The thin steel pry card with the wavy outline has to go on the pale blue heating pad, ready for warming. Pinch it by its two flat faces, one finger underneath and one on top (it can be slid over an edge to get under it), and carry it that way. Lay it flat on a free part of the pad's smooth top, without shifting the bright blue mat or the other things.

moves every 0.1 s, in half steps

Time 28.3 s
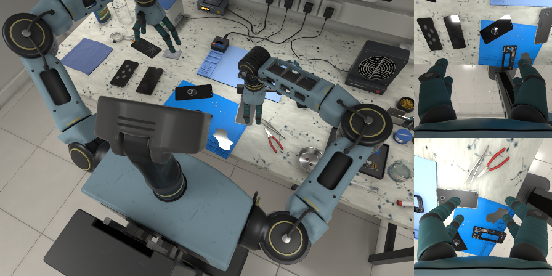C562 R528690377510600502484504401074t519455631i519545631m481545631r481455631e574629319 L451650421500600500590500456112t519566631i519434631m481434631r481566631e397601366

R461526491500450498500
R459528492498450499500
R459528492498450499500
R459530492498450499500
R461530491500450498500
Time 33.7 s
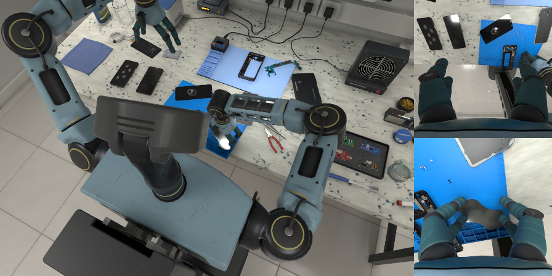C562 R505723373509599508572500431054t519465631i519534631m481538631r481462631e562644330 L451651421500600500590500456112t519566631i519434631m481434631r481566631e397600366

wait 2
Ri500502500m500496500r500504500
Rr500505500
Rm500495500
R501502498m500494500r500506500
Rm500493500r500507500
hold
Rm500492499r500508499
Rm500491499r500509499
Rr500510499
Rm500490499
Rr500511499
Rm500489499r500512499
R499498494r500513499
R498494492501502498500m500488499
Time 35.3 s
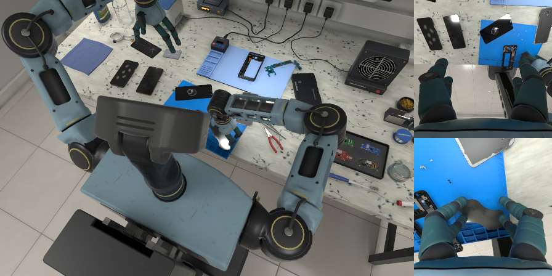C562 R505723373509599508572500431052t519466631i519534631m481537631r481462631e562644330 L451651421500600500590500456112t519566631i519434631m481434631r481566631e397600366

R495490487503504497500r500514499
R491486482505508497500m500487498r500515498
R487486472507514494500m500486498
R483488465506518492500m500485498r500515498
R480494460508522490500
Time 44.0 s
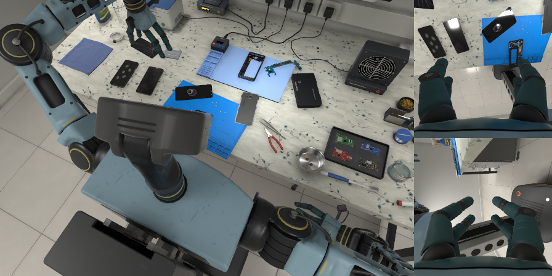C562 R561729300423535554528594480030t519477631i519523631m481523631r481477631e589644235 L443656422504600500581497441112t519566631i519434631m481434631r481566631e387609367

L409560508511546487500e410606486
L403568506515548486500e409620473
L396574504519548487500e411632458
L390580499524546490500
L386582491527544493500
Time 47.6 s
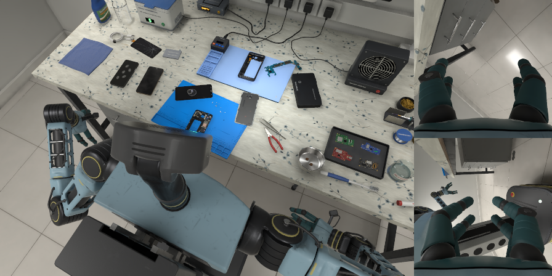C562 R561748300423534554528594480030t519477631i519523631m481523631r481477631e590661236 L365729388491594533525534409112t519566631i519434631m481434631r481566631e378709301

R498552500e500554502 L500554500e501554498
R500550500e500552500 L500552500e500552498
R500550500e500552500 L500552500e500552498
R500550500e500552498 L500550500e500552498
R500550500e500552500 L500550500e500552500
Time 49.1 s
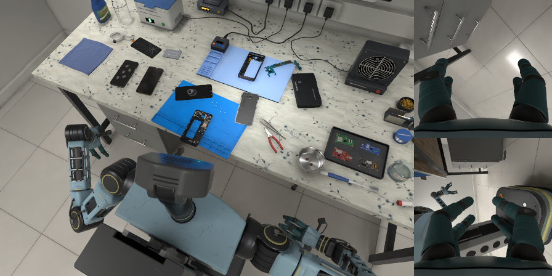C562 R561780300423535554528594480030t519477631i519523631m481523631r481477631e590693236 L365761388491594533525534409112t519566631i519434631m481434631r481566631e378740301

R498552500e500554500 L500554500e500554500
R500552500e500554500 L500554500e500554500
R500556498e500556502 L498556500e501556498
R500556498e500556502 L500556500e501556498
R500554500e500556500 L500554500e502556500
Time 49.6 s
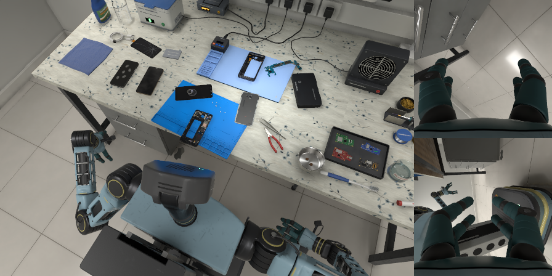C562 R561791300423534554528594480030t519477631i519523631m481523631r481477631e590704236 L365772388491594533525534409112t519566631i519434631m481434631r481566631e378751301

R500552500e500554500 L500552500e500554500
R500554500e500554502 L500554500e500554498
R500552500e500554500 L500552500e500554498
R500554500e500556500 L500554500e500554498
R500554500e500556500 L498554500e500554498
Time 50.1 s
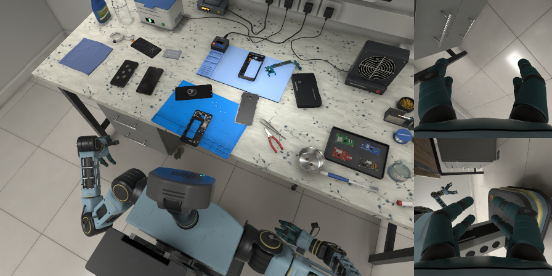C562 R561802300423535554528594480030t519477631i519523631m481523631r481477631e590715236 L365783388491594533525534409112t519566631i519434631m481434631r481566631e378762301

R500552500e500554500 L498552500e500554500
R498550500e500552500 L500550500e500554500
R498552500e500554500 L500552500e501554498
R500552500e500554500 L500552500e500552498
R500552500e500554500 L500554500e500552498
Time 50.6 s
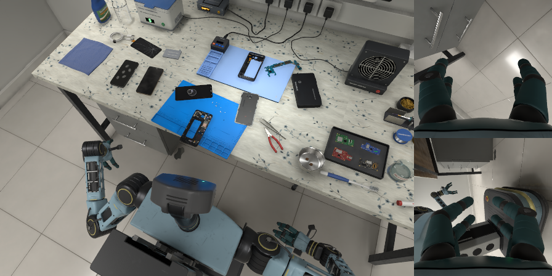C562 R561812300423534554528594480030t519477631i519523631m481523631r481477631e590725236 L365793388491594533525534409112t519566631i519434631m481434631r481566631e378773301

R500550500e500552500 L500552500e500554498
R500552500e500554502 L500554500e500554498
R500554500e500554500 L500554500e500554500
R500554498e500556500 L500552500e500554500
R500550500e500552498 L500550500e500554500
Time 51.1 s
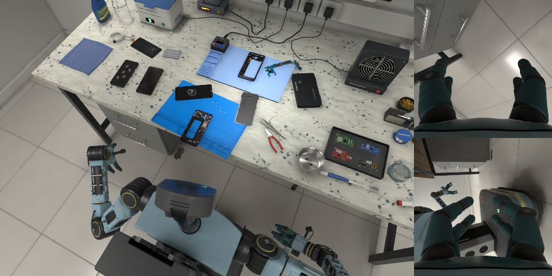C562 R561823300423535554528594480030t519477631i519523631m481523631r481477631e590736236 L365804388491594533525534409112t519566631i519434631m481434631r481566631e378784301

R500542500e497548495 L500542500e499552502
R500534500e496542493 L500536500e497546503
R500526500e497532495 L498526500e497536503
R500518500e500522498 L498518499e498522500
hold
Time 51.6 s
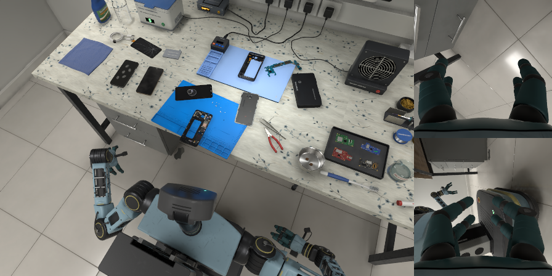C562 R561829300423535554528594480030t519477631i519523631m481523631r481477631e589744235 L365810388491594533525534409112t519566631i519434631m481434631r481566631e378792302

hold
L500502500
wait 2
R500502500 L500502500
R500508500e500510502 L500508500e500508498
R500520500e500520502 L500520500e500520498
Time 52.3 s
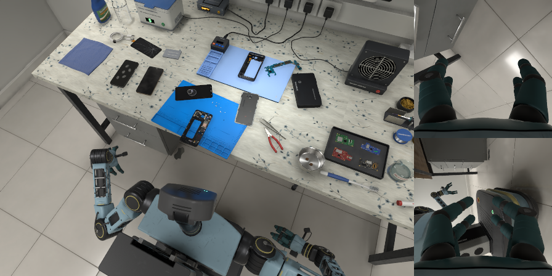C562 R561830300423535554528594480030t519477631i519523631m481523631r481477631e589745235 L365811388491594533525534409112t519566631i519434631m481434631r481566631e378793302

R500534500e500534500 L500534500e500534498
R500546500e500546502 L500548500e501546498
R500558500e503556505 L500560500e503554495
R498564499e504562507 L500566500e505558495
R498562499e503560505 L500562500e503558497
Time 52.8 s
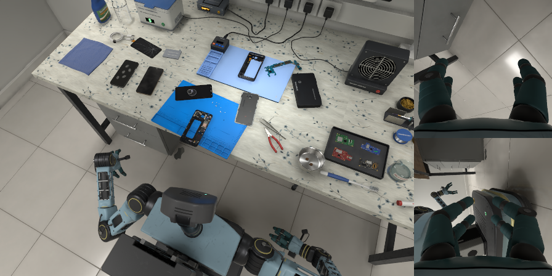C562 R561841300423534554528594480030t519477631i519523631m481523631r481477631e590754236 L365822388491594533525534409112t519566631i519434631m481434631r481566631e378801301

R500558500e500558502 L500558500e501556498
R500556500e500556502 L500556500e501556498
R500552500e500556500 L500554500e500554498
R500554500e500556500 L500554500e500554498
R500554500e500556500 L500554500e500554498
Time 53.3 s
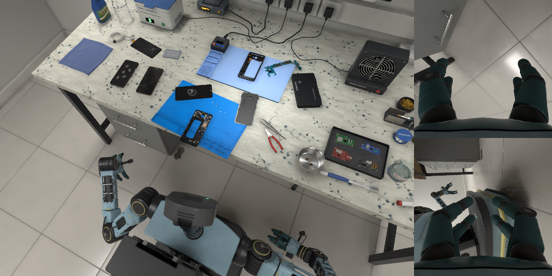C562 R561852300423534554528594480030t519477631i519523631m481523631r481477631e590765236 L365833388491594533525534409112t519566631i519434631m481434631r481566631e378812301

R500554500e500556500 L500554500e500554500
R500554500e500554500 L500554500e500554500
R500554500e500554500 L500554500e500554500
R500554500e500554500 L500554500e500554500
R500552500e500554500 L500552500e500554500
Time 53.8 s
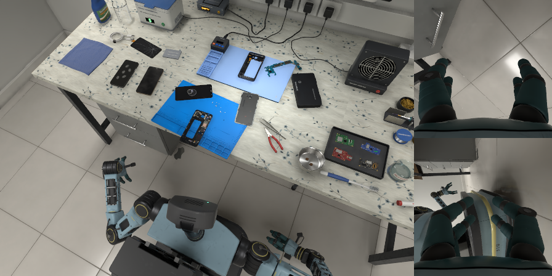C562 R561863300423535554528594480030t519477631i519523631m481523631r481477631e590776236 L365844388491594533525534409112t519566631i519434631m481434631r481566631e378823301

R500552500e500554500 L500552500e500554500
R500552500e500554500 L500552500e500554500
R500552500e500554500 L500554500e500554500
R500550500e500552498 L498550500e500554500
R500542500e497548495 L498544500e497552503
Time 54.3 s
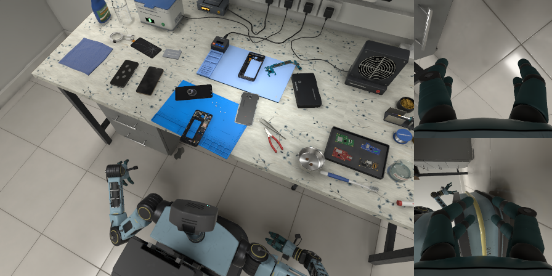C562 R561873300423535554528594480030t519477631i519523631m481523631r481477631e590787236 L365854388491594533525534409112t519566631i519434631m481434631r481566631e378834301

R500530500e496538493 L500532500e495542503
L500518500
hold
hold
hold
L524512506496502499500t500493500i500507500m500507500r500493500
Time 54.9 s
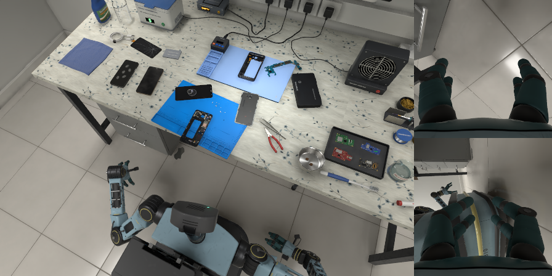C562 R561876300423535554528594480030t519477631i519523631m481523631r481477631e589791235 L365857388491594533525534409112t519566631i519434631m481434631r481566631e378839302

L549524516491506498500t500488500i500512500m500512500r500488500
L583540527487508497500t500488500i500512500m500512500r500488500
L603550534483512496500t500489500i500511500m500511500r500489500
L619556538480514495500t500496500i500503500m500503500r500497500
L623558539478514493500t500491501i500515501m500515501r500485501e472486579
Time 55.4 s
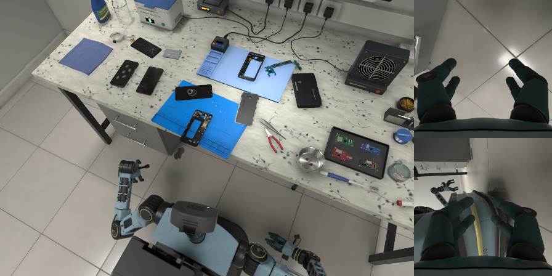C562 R561876300423535554528594480030t519477631i519523631m481523631r481477631e589791235 L380865393494597524520525405086t519550631i519448631m481448631r481552631e376840309

L625560539478514493500t500496500i500504500m500504500r500496500e473482589
L623560539478514495500i500503499m500503499r500497499
L618560543480514495500t500492499i500512499m500512499r500488499
L613560548482514494500t500479497i500532495m500532495r500468495
L604558554484514494500t500502500i500498500m500498500r500502500
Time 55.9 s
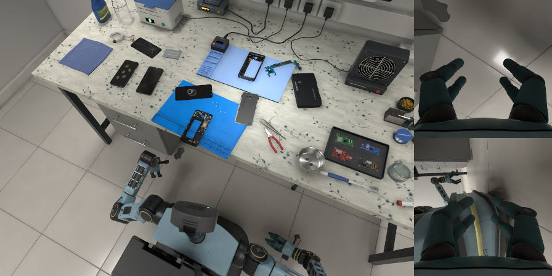C562 R561876300423535554528594480030t519477631i519523631m481523631r481477631e589791235 L405877402499600509511509401055t519537631i519466631m481466631r481534631e373838329

L598558560486514495500
L587556567489514497500
L578556571491514496500
L568554576495512497500
L559552580499512496500
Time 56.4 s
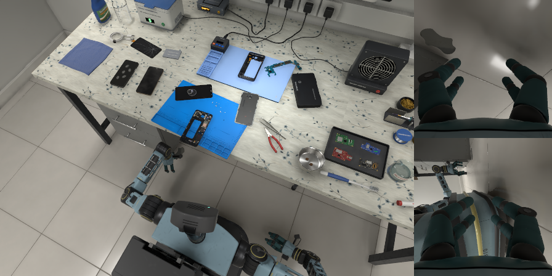C562 R561876300423535554528594480030t519477631i519523631m481523631r481477631e589791235 L422889415501600500502500400075t519546631i519455631m481455631r481545631e384841349

L552550582501512498500
L548548585501512498500
L546548585502512500500
L542548584502512500500
L537542575504510499500
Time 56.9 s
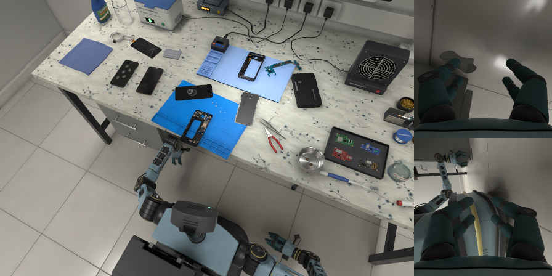C562 R561876300423535554528594480030t519477631i519523631m481523631r481477631e589791235 L431900432501600499494499400075t519546631i519455631m481455631r481545631e400841363

L532534562504508499500
L520522540504506499500
L512512522
hold
hold
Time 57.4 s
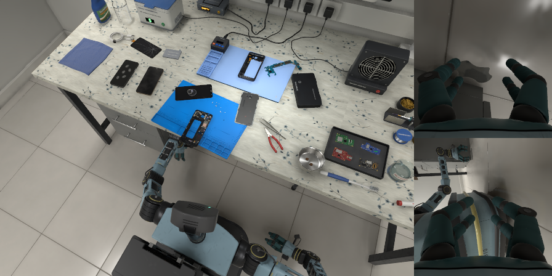C562 R561876300423535554528594480030t519477631i519523631m481523631r481477631e589791235 L435904440502600500490500400075t519546631i519455631m481455631r481545631e408839369

hold
hold
L498508507
L496516516500498500500
L493524522500496500500
L492526525500496500500
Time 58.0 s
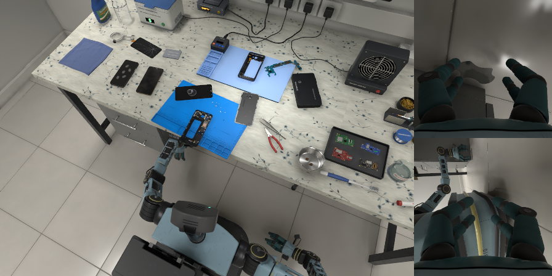C562 R561876300423535554528594480030t519477631i519523631m481523631r481477631e589791235 L434906442502600500491500400075t519546631i519455631m481455631r481545631e411838370

L492526525500496500500
L492524525500496500500
L494516518
hold
hold
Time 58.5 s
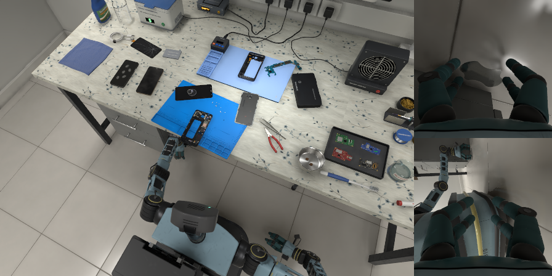C562 R561876300423535554528594480030t519477631i519523631m481523631r481477631e589791235 L433911446502600500494500400075t519546631i519455631m481455631r481545631e417834375

hold
L500500500
hold
L500502500
L500506500
L500510500
L500512500
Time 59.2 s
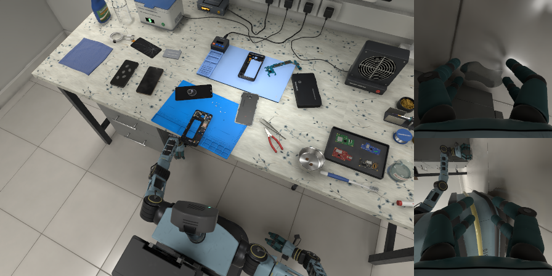C562 R561876300423535554528594480030t519477631i519523631m481523631r481477631e589791235 L433912447502600500494500400075t519546631i519455631m481455631r481545631e417833375

L500512500
L500510500
L500508500
L500508500
L500508500
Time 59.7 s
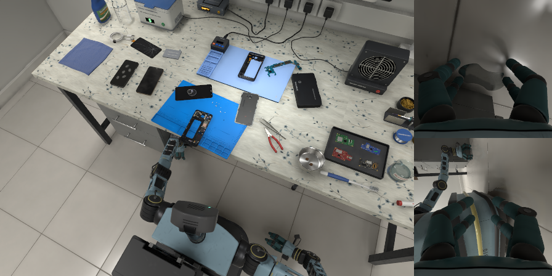C562 R561876300423535554528594480030t519477631i519523631m481523631r481477631e589791235 L433914447502600500494500400075t519546631i519455631m481455631r481545631e419833376

L500508500
L500508500
L500500500
Lm500499500
hold
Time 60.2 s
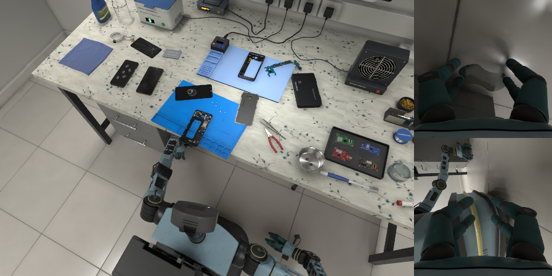C562 R561876300423535554528594480030t519477631i519523631m481523631r481477631e589791235 L433914447501600500494500400075t519546631i519455631m481455631r481546631e420832377

Lm500498500
L500500498
hold
hold
L500504498m500500499
L500508498
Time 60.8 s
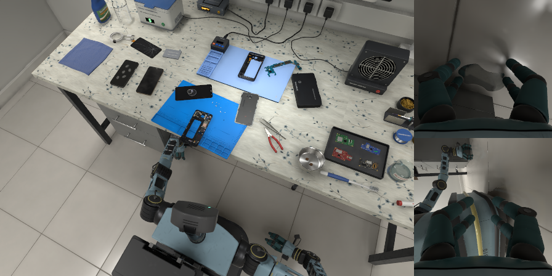C562 R561876300423535554528594480030t519477631i519523631m481523631r481477631e589791235 L433914447502600500494500400075t519546631i519455631m481454631r481545631e420832376

Lr500501500
hold
Lm500500501r500501500
hold
Li500499500
Lr500501500
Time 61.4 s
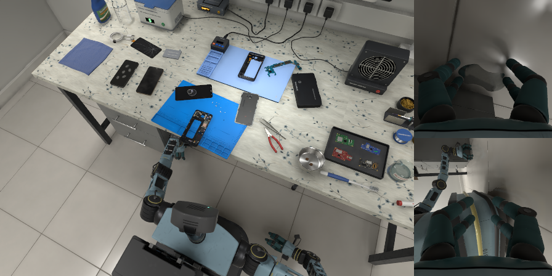C562 R561876300423534554528594480030t519477631i519523631m481523631r481477631e589791235 L433915447501600500494500400076t519546631i519454631m481454631r481546631e420832377

Lt500489500i500511500m500512500r500488500
hold
Lt500489500i500511500r500487501
Lt500495500i500504500m500510500r500495500
Lt500495500i500505500m500505500r500495500
Lt500495500m500505500
hold
Lr500495500
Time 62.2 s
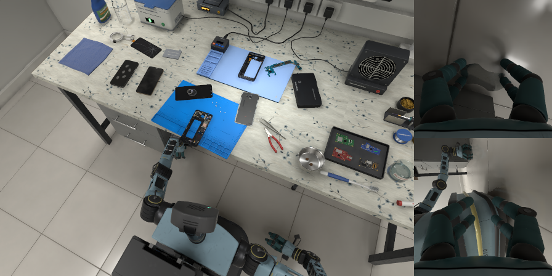C562 R561876300423534554528594480030t519477631i519523631m481523631r481477631e589791235 L433914447502600500494500400055t519536631i519465632m481461631r481539631e420832376

Lr500495500
Lr500499500
hold
Lt500497499i500505499r500495500
Lt500493498i500510498m500510499r500490499
L500508498t500491499i500513498m500514499r500486499
Lt500493499i500511498m500515499r500485499
Lr500485499
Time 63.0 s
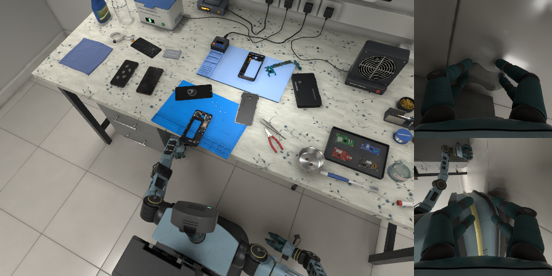C562 R561876300423534554528594480030t519477631i519523631m481523631r481477631e589791235 L433914447501600500494500400034t519527630i519477630m481463631r481539631e420832377

Lt500505501i500491501m500506500r500492500
Li500489502m500507500r500491500
Lm500508500r500489500
L500500500500500500500m500509500r500488501
Lm500510500r500486500
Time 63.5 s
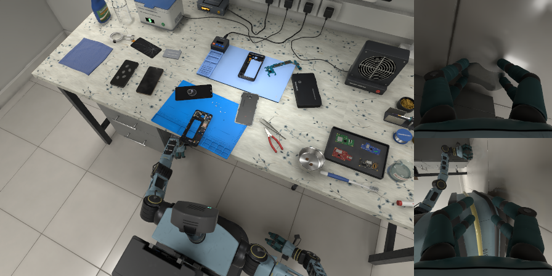C562 R561876300423534554528594480030t519477631i519523631m481523631r481477631e589791235 L433914447501600500494500400047t519531631i519469631m481463631r481539631e420832377

Lm500511500r500485500
L500502500m500512499r500484499
Lm500513499r500483499
Lm500514498r500482498
L500500498501500498500m500515498r500481498
L500496498501500496500m500516498r500480497
L500492498m500517498r500479497
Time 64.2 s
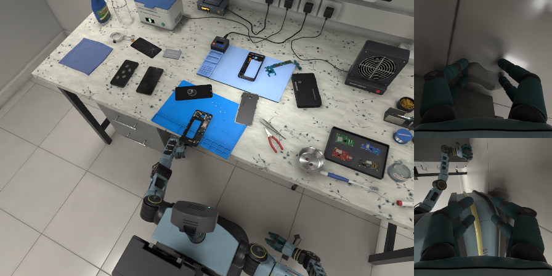C562 R561876300423535554528594480030t519477631i519523631m481523631r481477631e589791235 L433914447501600500494500400048t519532631i519468631m481462632r481538632e420833376

L500490500m500518497r500478496
Lm500520497r500477496
Lm500521496r500476495
Lm500522496r500475495
Lm500523495r500474494
Lm500524495
Rt500503500i500498500m500498500r500502500 Lm500525494r500473493
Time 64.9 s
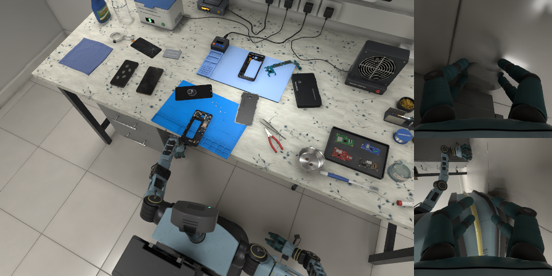C562 R561876300423535554528594480030t519477631i519523631m481523631r481477631e589791235 L433913447503600500494500400048t519532631i519468631m481461632r481537632e418833375

R495500512t500505499i500493499m500494499r500507499 L503496497m500527494r500472493
R487502530t500501500i500499500m500499500r500501500 L508490492500498500500m500528493r500472492
R478504553500502500500t500506498i500491497m500491497r500509497 L516482483m500530493r500471492
R470506571500504500500t500500501i500501500m500500501r500499500 L521478478500496500500m500531493
R465506583t500499501i500501501 L527474475500490500500m500532492r500470491
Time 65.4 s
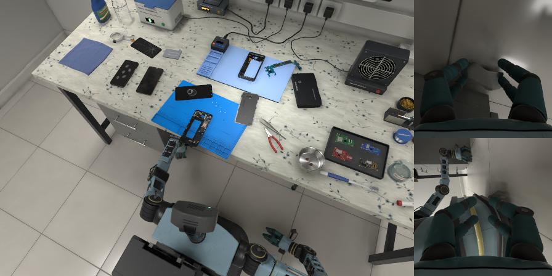C562 R557877309424534554528594480020t519482631i519518630m481517630r481483630e591793237 L436910444502600500495500400048t519532631i519468631m481461632r481537632e416836373

R463506590500504500500 L528472472500484498500m500533491r500469491
R461506592500504500500t500499500r500498501 L532470471500474498500m500534491r500468491
R461506592500504500500m500501500 L533472469500466498500m500535490r500467490
R461506590502506500500 L536474470500458500500m500536490
R460508588 L534476471500452500500m500537489r500466489
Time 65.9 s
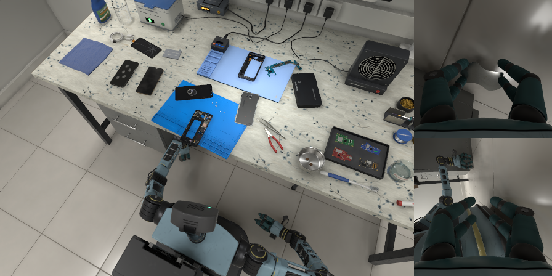C562 R549879327425534556527594479024t519480631i519520631m481520631r481480631e594800247 L442905439502600501516501401048t519532631i519468631m481461632r481537631e412841368

R457508585500506498500 L532478473500450500500m500538488r500465489
R455510582500506498500 L531480476500450498500m500539487r500464488
R452508578 L529482476500450498500m500540487
R451510574500506500500 L529482476498450499500m500540487r500463488
R450510570500506500500 L528482479498450500500m500541487r500462488
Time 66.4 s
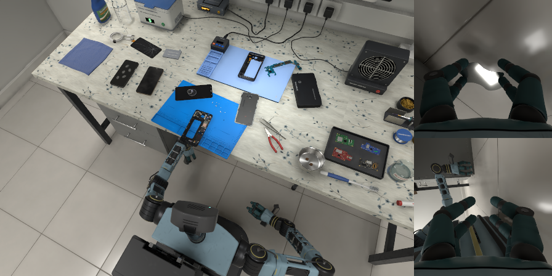C562 R540881343426534559526594478024t519480631i519520631m481520631r481480631e596808258 L448901434502600502550501413048t519532631i519468631m481462631r481537631e414844364

R447512567500508500500e498536556 L528482479498450500500m500542486r500461487
R446512565e496534557 L528482479500450500500
R443512562501506498500e493536553 L528482479500450500500m500543486r500460487
R445512559501506498500 L527484477500450500500m500544485
R442512558500508500500 L527484477500450500500r500459486
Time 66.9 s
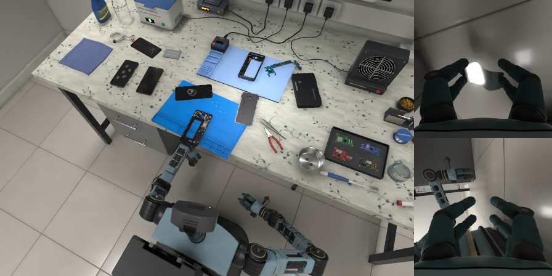C562 R528883356429534562526594478024t519480631i519520631m481520631r481480631e594815269 L454898429501600502577500436048t519532631i519468631m481462631r481537631e417847361

R442512556500508500500 L528484479500450500500m500545485r500458486
R441512554 L528484479500450500500
R442512550500506500500 L526484479500450500500r500457485
R442512550500506500500 L527484477500450500500
R442512550500508500500 L525484477500450500500r500456485
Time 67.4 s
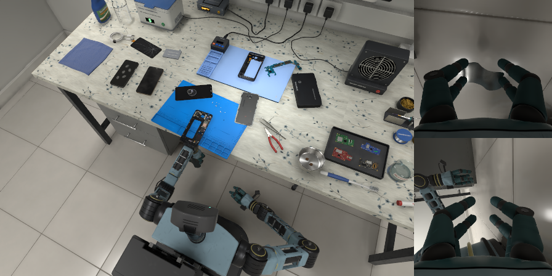C562 R516886367431534564524594477024t519480631i519520631m481520631r481480631e590824278 L460894425500600503594501467048t519532631i519468631m481462631r481537631e422850358

R442512550500508500500 L525484477500450500500
R442512548500508498500 L525486477498450500500
R442512548 L525486477500450500500e526506487
R440512548500506500500 L525488477500450500500
R442512550502506500500 L525490475500450500500
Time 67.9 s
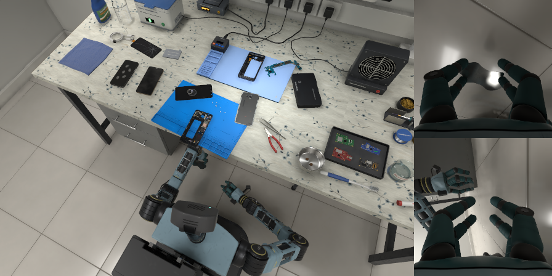C562 R504889377434534567524594475024t519480631i519520631m481520631r481480631e582834285 L465892421499600503600500502048t519532631i519468631m481462632r481537631e427852354

R442512548500508500500 L523490476500450500500
R442512550500508500500 L520492474498450500500e514504488
R440512548500508500500 L521492476500450500500e506504492
R442512550 L520494474500450500500e497502497
R445512543500506500500 L519494477500454500500e499502496
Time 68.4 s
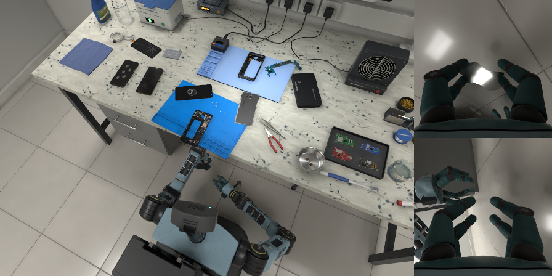C562 R492892387437534570522594474024t519480631i519520631m481520631r481480631e571842292 L469890416498600503593501536048t519532631i519468631m481462632r481537631e430853352

R454510538 L515494480500460500500e498500499
R467506525500504498500 L511496487500472500500e498500500
hold
hold
hold
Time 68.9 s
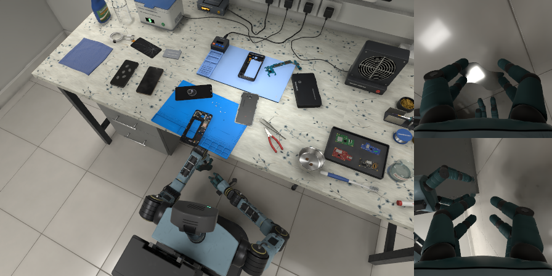C562 R487893391439535571522594474024t519480631i519520631m481520631r481480631e564845296 L471890414498600503586501550048t519532631i519468631m481462632r481537631e430853351

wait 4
R502498501
hold
hold
hold
R495500505t500501500i500499500m500499500r500501500
R487500514
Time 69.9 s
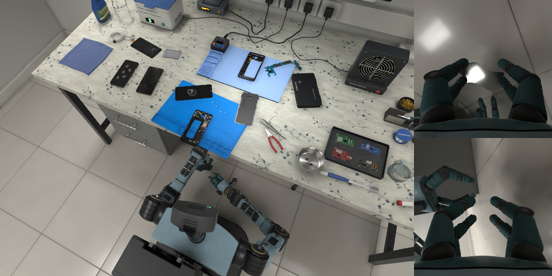C562 R487893392439535571522594474023t519480631i519520631m481520631r481480631e564845296 L471890414498600502586501550048t519532631i519468631m481462632r481537631e430853352

R479500524
R474500529
R471500534
R469498534
R469498534
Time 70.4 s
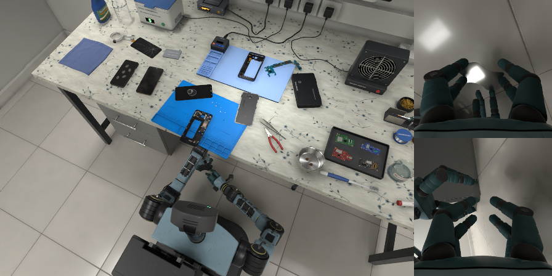C562 R482893398439534571522594474022t519481631i519519631m481519631r481481631e559845302 L471890414498600502586501550048t519532631i519468631m481462632r481537631e430853352

R469500534
R473500532
R478498526
R485498516
hold
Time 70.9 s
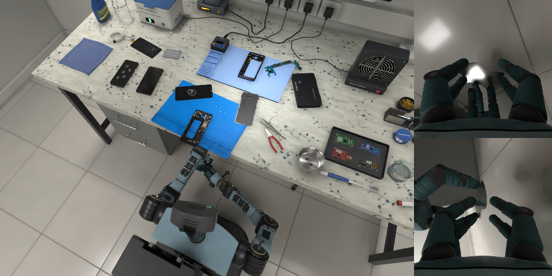C562 R477893403439535571522594474022t519481631i519519631m481519631r481481631e553844308 L471890414498600502586501550048t519532631i519468631m481462632r481537631e430853352

hold
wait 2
Rt500505500i500495500m500495500r500505500
hold
Rt500505500i500494500m500495500r500505500
Rt500505500i500494500m500495500r500505500
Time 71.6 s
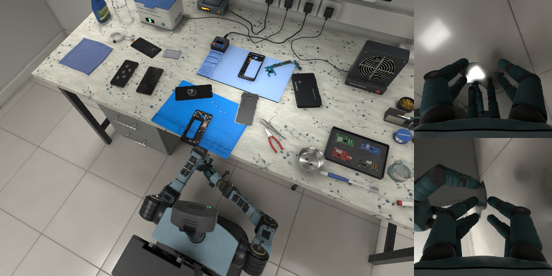C562 R477893403439535571523594474013t519486631i519515631m481515631r481485631e552844308 L471890414498600502586501550048t519532631i519468631m481462632r481537631e430853351

Rt500505500i500495500m500495500r500505500
Rt500505500i500494500m500495500r500505500
Rt500505500i500494500m500495500r500505500
Rt500505500i500494500m500495500r500505500
Rt500501500i500498500m500495500r500505500
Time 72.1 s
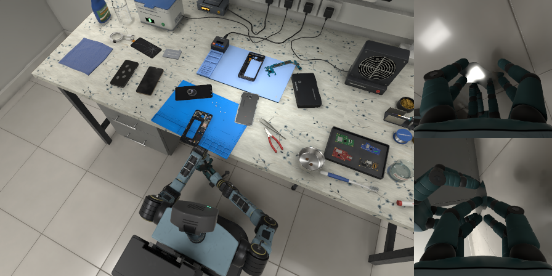C562 R477893403439535571523594474000t519492632i519508632m481508631r481492631e552844308 L471890414498600502586501550048t519532631i519468631m481462632r481537631e430853351

Rt500506497i500490495m500492496r500508496
Rt500518489i500472482m500475484r500525484
Rt500528480i500460466m500462468r500538468
Rt500530478i500458461m500460463r500540463
Rr500539464
Rt500528480 Lt500508500i500492500m500538488r500462488
